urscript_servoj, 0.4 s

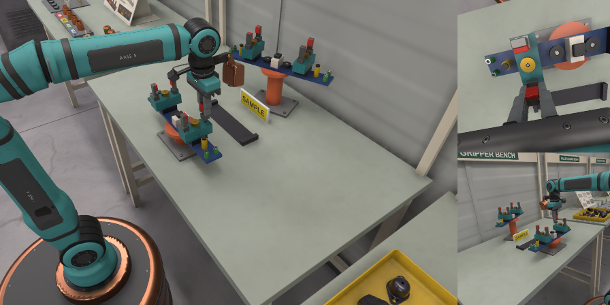R joints 0 -12 104 0 88 -9, 529 -1 181, 0 0 -100, -16 99 0, 17. Base. Camera 221 -806 787, 32 67 -67, 90 -44 0
servoj([0.0022, -0.2167, 1.8239, 0.0009, 1.5319, -0.1619])
rq_move(215)
set_base([0.000, 0.000, 0.0000])

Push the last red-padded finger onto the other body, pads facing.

servoj([0.0046, -0.2172, 1.8607, 0.0008, 1.4960, -0.1643])
rq_move(254)
set_base([0.000, 0.000, 0.0001])
